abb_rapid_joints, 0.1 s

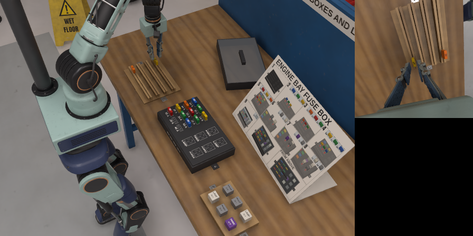R joints -12 39 29 113 -31 36 -28, 391 265 80, 0 0 -100, -100 -1 0, 22. Torso joints 429. Base. Camera -72 -873 1156, 28 56 -78, 89 -45 -1
MoveAbsJ [-12.5,38.6,29.1,113.4,-31.1,35.6,-28.3], vmax, fine, tool0;
g_MoveTo 22.1;
Set_torso [429.2];
Set_base [0.0,0.0,0.0];

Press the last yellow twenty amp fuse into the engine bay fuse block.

MoveAbsJ [-13.6,40.3,27.6,113.4,-32.4,33.7,-27.3], vmax, fine, tool0;
Set_base [-0.1,-0.1,0.0];
